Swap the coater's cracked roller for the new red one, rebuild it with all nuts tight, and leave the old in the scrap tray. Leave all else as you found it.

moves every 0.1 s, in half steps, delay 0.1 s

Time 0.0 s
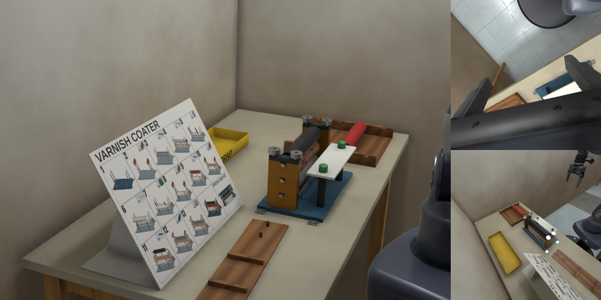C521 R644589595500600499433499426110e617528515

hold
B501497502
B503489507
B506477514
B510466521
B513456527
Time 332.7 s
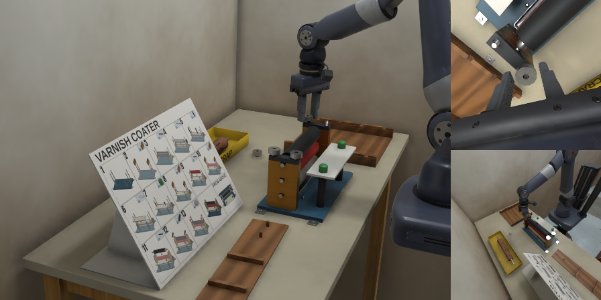C521 R561638662500600500430499428040e615533615

R502498500502378498500
R502498500502378498500
R500500498500380500500
R500500500500380500500
R502500500502380500500
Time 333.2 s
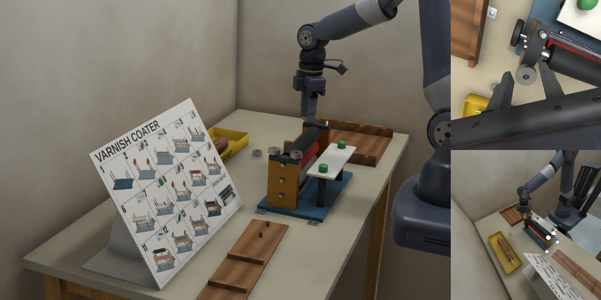C521 R561638662500600500546500411040e615533615

R502498500502382500500
R502498500502378500500
R500500500500378500500
R500500500500390500460
R500500500502430500500
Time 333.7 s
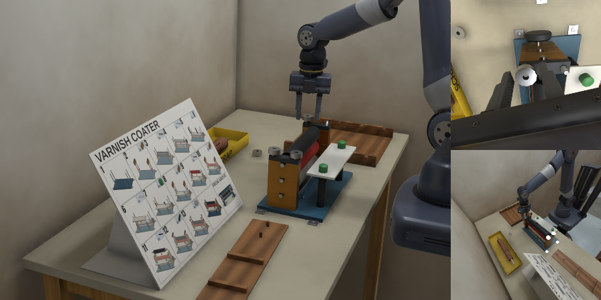C521 R561638662500600499600500503040e615533615

R502498500502476500500
hold
R502498498500508500500
R502498498498550500500
R502498498498596500500
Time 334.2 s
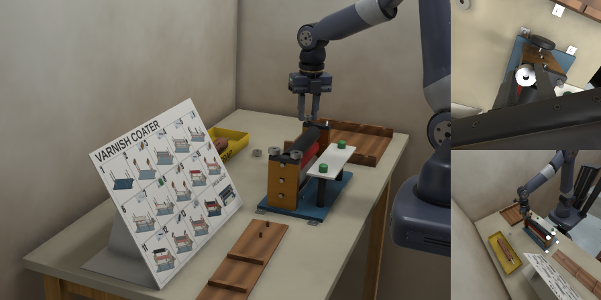C521 R561638662500600500598500521027e615533615

R502498498498618500500
R500498498498620502500
R500498500498620502500
R500498500498620502500
R500498500500618502500
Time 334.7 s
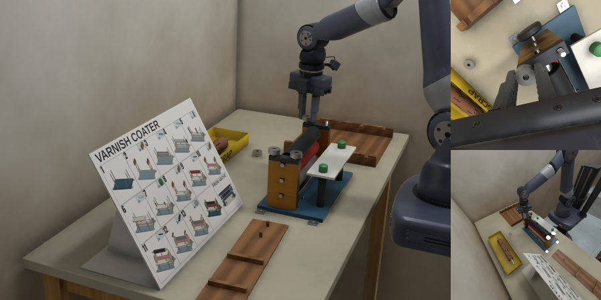C521 R562638662500600500569500427027e615533615

R500498500500620502500
R500498500498622502500
R500498500498620502500
R500498500498620502500
R500498500498618502500
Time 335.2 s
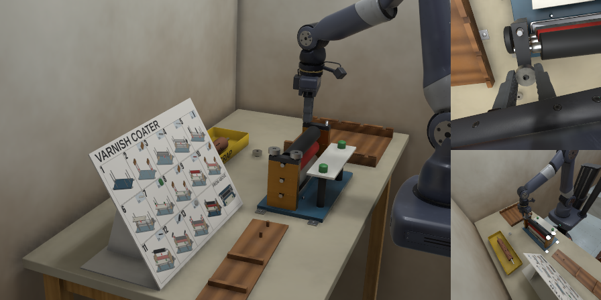C521 R562638662500600500464500407027e615533615

R500500500498620502500
R500500500498620502500
R500500502498618502500
R500500502498620502500
R502500502500620502500
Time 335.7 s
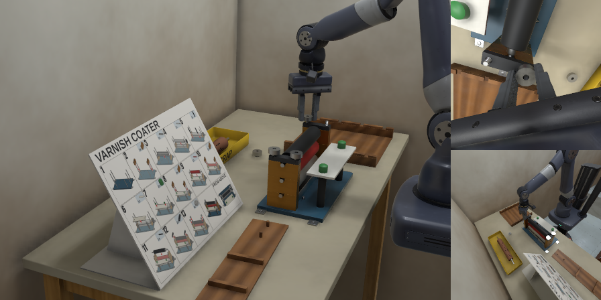C521 R561638662501600500400501503027e615533615

R502500502500620502500
R502500500500620502500
R502500500500622502500
R502500500500620502500
R502500500500622502500
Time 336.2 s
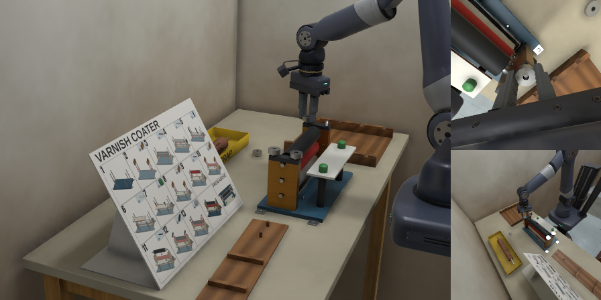C521 R561638662501600500448500586027e615533615

R502500500500618502500
R502500500500610502500
R502500500500572502500
R502498500500526500500
hold
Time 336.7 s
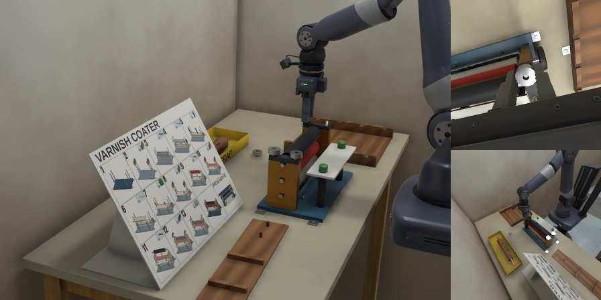C521 R561638662500600500542500591027e615533615

hold
R502498500500500500513
hold
hold
hold
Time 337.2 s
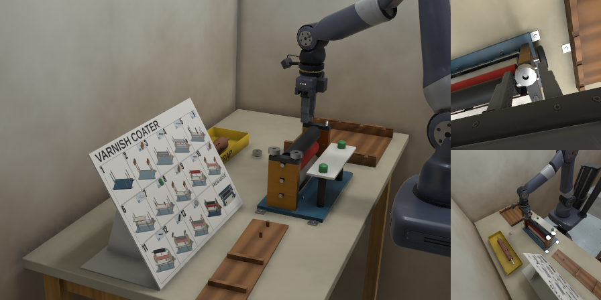C521 R561638662500600500544500590040e615533615

R500500500500492500500
R500500500500450500500
R502500498500404500500
R502500498500386500500
R502500500502380500500
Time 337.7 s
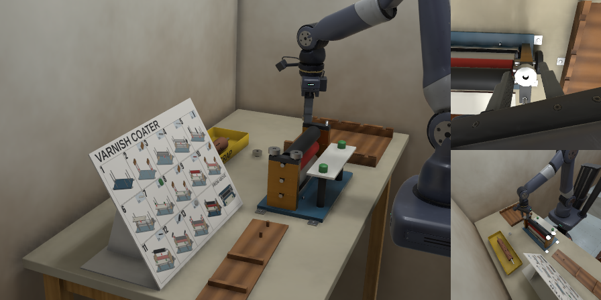C521 R562638662500600500487500599040e615533615

R500500500502380500500
R500498500500378500500
R500498500500378500500
R502500500500380500500
R502500500502380500500
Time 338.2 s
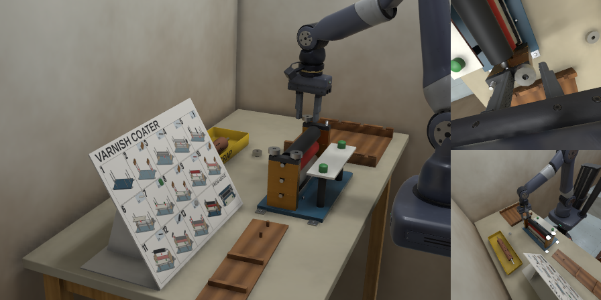C521 R561638662500600500405500531040e615533615

R502500500502380500500
R502498498500380500500
R500498498500380500500
R500500500502382500500
R502500500502378500500
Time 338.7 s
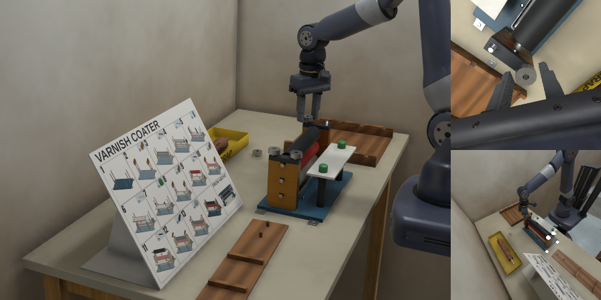C521 R561638662500600500423499437040e615533615

R502498500502378498500
R502498500502380498500
R500500500500378500500
R500500500500380500500
R502500500502380500500
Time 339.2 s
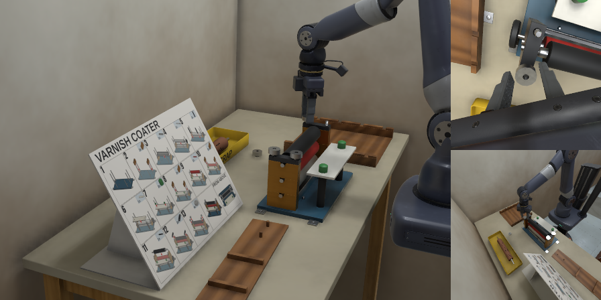C521 R561638662500600500525500403040e615533615

R502498500502382500500
R502498500500380500500
R500500500500380500500
R500500500502380500500
R500498500502388500460
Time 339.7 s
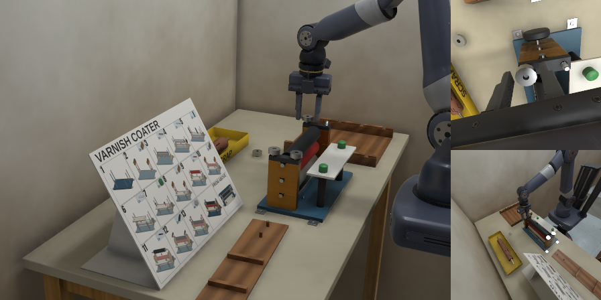C521 R561639662500600499598500480040e615533615

R502498498502430500500
R502500500500476500500
R502500500500496500500
R502500500500508500500
R502500500500550500500
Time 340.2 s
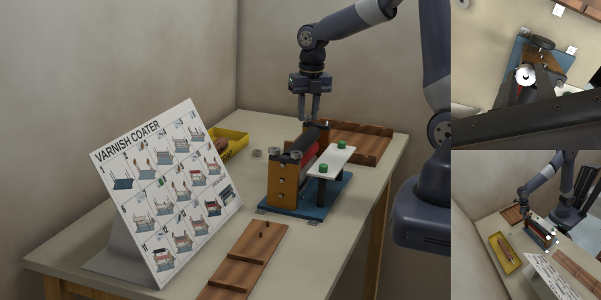C521 R561638662500600500598500521027e615533615

R502500500500596500500
R500500500498618500500
R500500500498618500500
R500500500500618502500
R500500500500620502500
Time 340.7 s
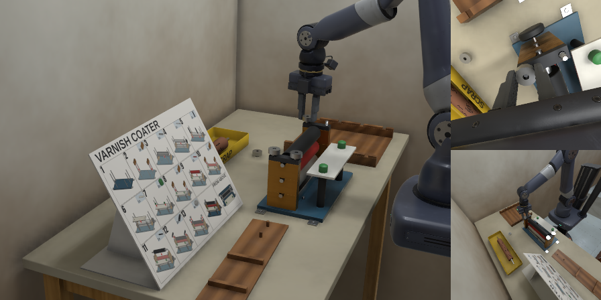C521 R562638662500600500577500437027e615533615

R500500500498622502500
R500500500498622502500
R500500500498622502500
R500500500498620502500
R500500500498622502500
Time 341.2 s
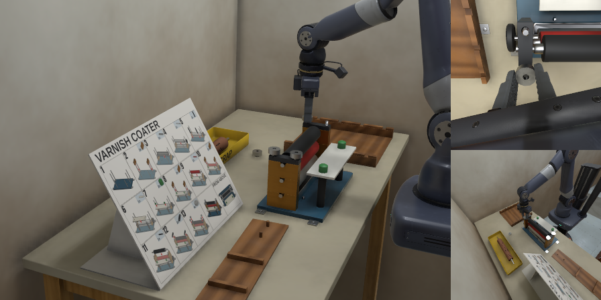C521 R562638662500600500476500403027e615533615

R500500500498620502500
R500500500498620502500
R500500500498620502500
R500500500498622502500
R500500500498620502500
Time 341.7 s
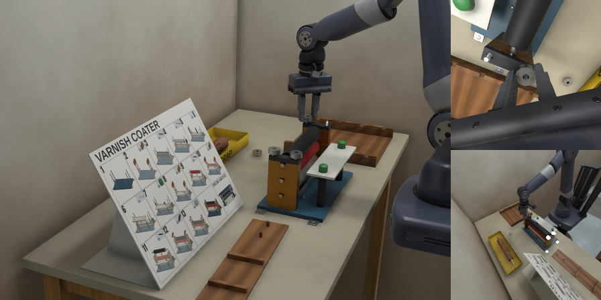C521 R561638662501600500402501479027e615533615

R502500500497622504500
R502500500499620504500
R502500500500620502500
R502500500500620502500
R502500500500620502500
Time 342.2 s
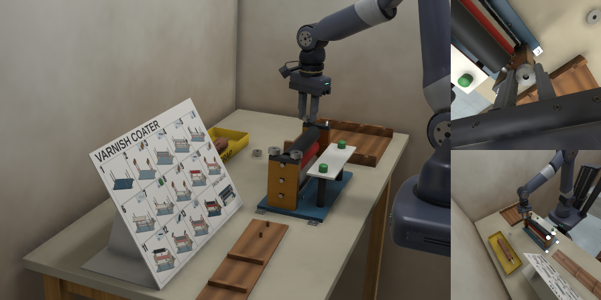C521 R561639662500600500449500586027e615533615

R502500500500620502500
R502500500500620502500
R502500500498612502500
R502500500498572500500
hold
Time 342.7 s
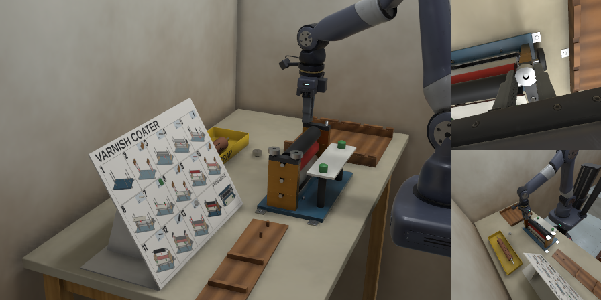C521 R561639662500600500540500592027e615533615

R502500500500504500500
hold
hold
R502500500500500500513
hold
hold
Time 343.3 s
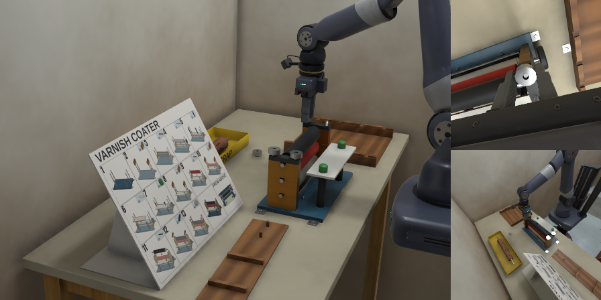C521 R562639662500600500544500590034e615533615

hold
R500500500500492500500
R500500500500450500500
R500498500500404500500
R502498498500384500500
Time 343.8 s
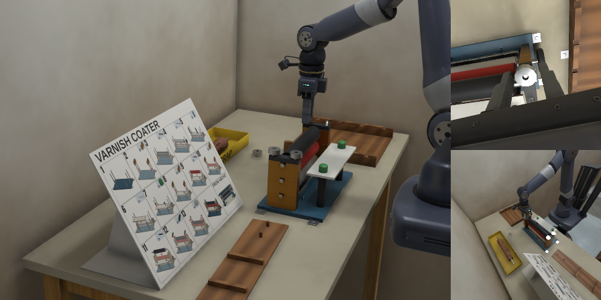C521 R561639662500600500520500598040e615533615

R502500500500378500500
R502500500502380500500
R500498500502382500500
R500498498500382500500
R500500500500382500500
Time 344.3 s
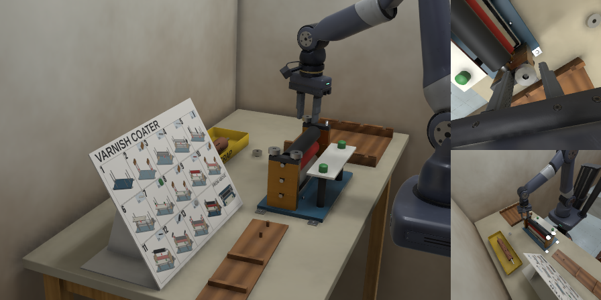C521 R561639662500600500420500560040e615533615

R502500500502382500500
R502500500502378500500
R502498500500380500500
R500498500500382500500
R500500500502382500500
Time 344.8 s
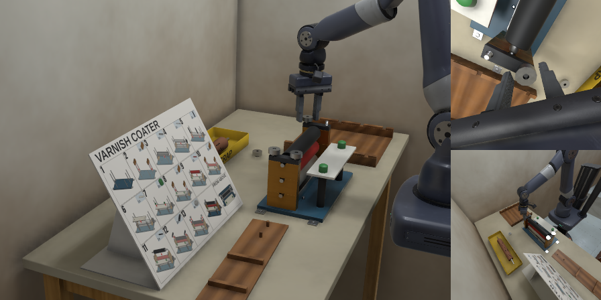C521 R561639662500600500411499454040e615533615

R502500500502380500500
R502500500502380498500
R502498500502378498500
R500498498500382500500
R500500498500380500500
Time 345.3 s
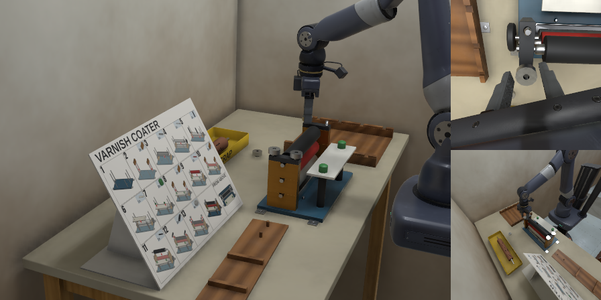C521 R561639662500600500502500400040e615533615

R502500500502378500500
R502500500502378500500
R502498500500380500500
R500500500500380500500
R500500500502380500500
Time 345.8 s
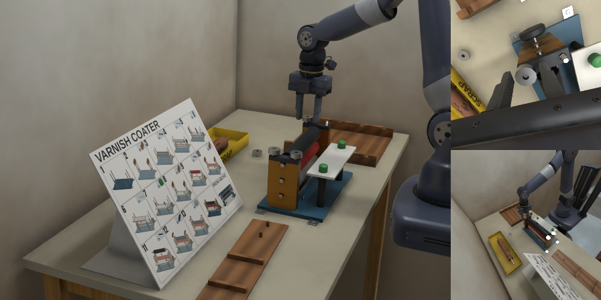C521 R561639662500600499591500459040e615533615

R502498500502388500460
R502498500502428500500
R500500500500476500500
hold
R502500500500508500500
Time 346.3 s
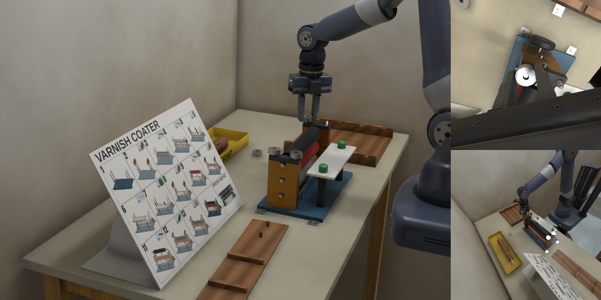C521 R561639662500600500597500523027e615533615

R502500500500550500500
R502500500500596500500
R502500500500616500500
R500500500498622502500
R500500500498620502500
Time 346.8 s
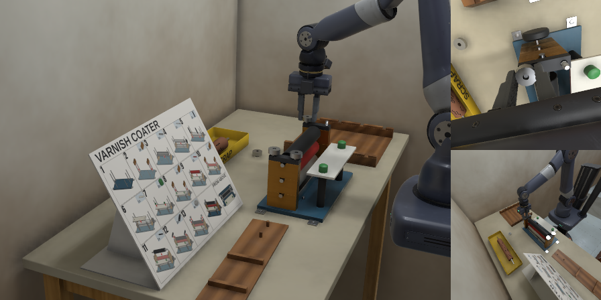C521 R562639662500600500589500455027e615533615

R500500500500620502500
R500500500500620500500
R500500500498622500500
R500500500498620502500
R500500500498620502500
